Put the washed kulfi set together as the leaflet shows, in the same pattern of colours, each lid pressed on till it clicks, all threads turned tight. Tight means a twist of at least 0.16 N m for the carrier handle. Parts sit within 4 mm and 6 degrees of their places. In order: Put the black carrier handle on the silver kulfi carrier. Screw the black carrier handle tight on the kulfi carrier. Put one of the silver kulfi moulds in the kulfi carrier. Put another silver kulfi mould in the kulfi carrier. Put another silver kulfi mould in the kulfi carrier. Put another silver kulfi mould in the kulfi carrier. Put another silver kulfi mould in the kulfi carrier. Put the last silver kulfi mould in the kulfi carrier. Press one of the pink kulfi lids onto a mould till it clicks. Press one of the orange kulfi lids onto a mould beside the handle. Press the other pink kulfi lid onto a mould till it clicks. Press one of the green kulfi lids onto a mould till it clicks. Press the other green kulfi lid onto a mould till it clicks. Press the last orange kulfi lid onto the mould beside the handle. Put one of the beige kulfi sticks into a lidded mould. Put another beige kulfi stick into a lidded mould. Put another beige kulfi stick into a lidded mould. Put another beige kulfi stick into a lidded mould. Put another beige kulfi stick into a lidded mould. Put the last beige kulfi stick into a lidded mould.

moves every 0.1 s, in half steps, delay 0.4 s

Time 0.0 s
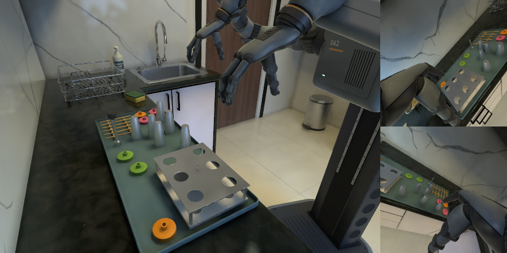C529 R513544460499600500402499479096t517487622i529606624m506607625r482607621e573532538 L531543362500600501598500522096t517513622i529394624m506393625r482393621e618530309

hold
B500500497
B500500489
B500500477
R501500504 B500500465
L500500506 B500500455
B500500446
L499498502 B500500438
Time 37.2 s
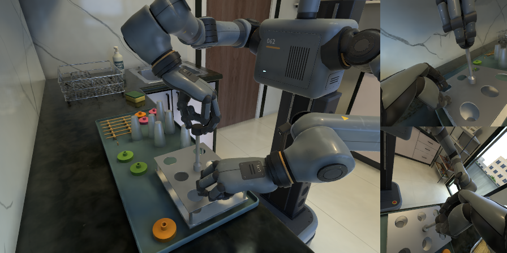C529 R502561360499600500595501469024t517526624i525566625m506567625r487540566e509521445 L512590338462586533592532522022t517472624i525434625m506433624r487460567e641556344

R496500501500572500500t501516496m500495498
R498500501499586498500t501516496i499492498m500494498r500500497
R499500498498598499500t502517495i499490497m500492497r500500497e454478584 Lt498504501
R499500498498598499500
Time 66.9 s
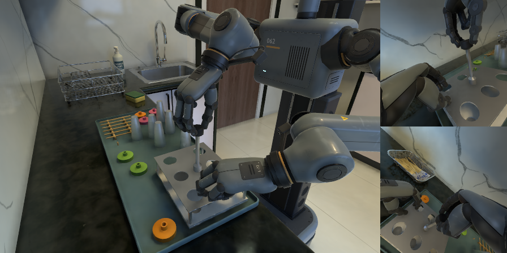C529 R502562360501600500412501452020t516528623i525564624m506564624r487542557e499512460 L512590338462586533592533522022t517472623i525434625m506433624r487460567e640556344

R497500497502536501500
R499500496502536501500
R499500498500528500500e525500478 Lt498506501
R499500498500514500500
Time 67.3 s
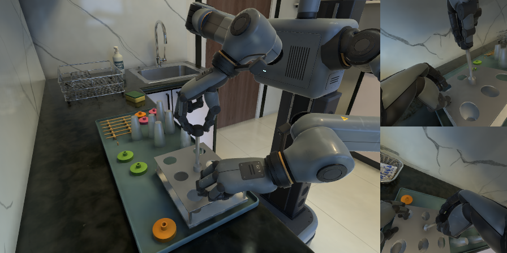C529 R502562359501600500400501503020t515528623i525564624m506565624r486542556e508510448 L512590338462586533592533522022t517472623i525434625m506433624r487460567e640556344

Rt507532487
hold
Lt498506500
Rt503518495i499491498m500491497
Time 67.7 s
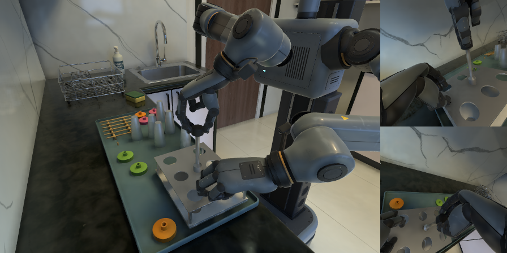C529 R502562359500600500404500526020t515528623i525564624m506565624r486542556e514511442 L512590338461586533592533522021t517472624i525434625m506433624r487460567e640556344

R499498496t500502500i500499500m500499500e506488498
Rt499499500i500501500m500501500e508484498
R497498497t499499500i500501500m500501500 Lt498506501
Rt500499499i500502499m500502499
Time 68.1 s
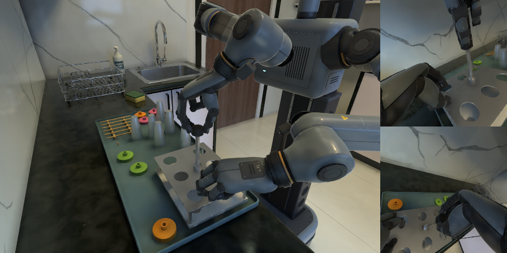C529 R502562359500600500405500530020t516528623i525564624m506564624r486542556e515511442 L512590338462586533592533522022t517472624i525434625m506433624r487460567e640556344

Rt500498499i500502499m500502499
R500500500500482500500t501495500i500505500m500505500r500499503e487486514
R500500500500442500500r500499505
R499502502500410500500t501498501r500500506
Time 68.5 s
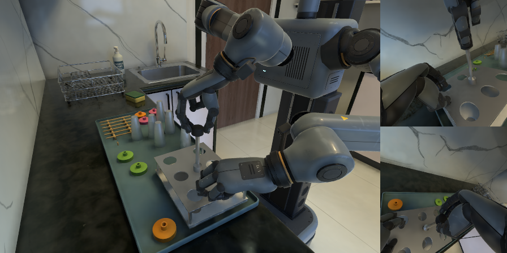C529 R502562359500600500405500530024t515526623i525566625m506567625r486542556e516509442 L512590338462586533592533522022t517472623i525434625m506433624r487460567e640556344

R499504504499400498500m500501500r500499506
R501502504499398498500i500501500r500499505
R501502502499398498500r500499504
R500502500499398498500e454514572
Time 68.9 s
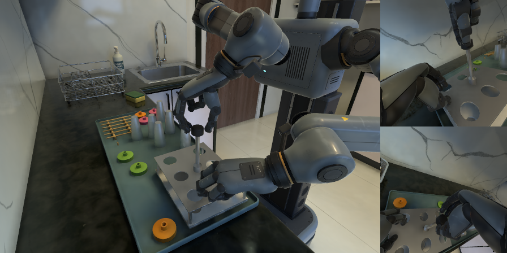C529 R502561359500600500401500510032t516522623i526570625m506571625r487541559e512506446 L512590338461586534592533522021t517472623i525434625m506433624r487460567e640556344

R498502501499398498500
R499500502498400499500
R498500501498404499500
R498500499500406500500
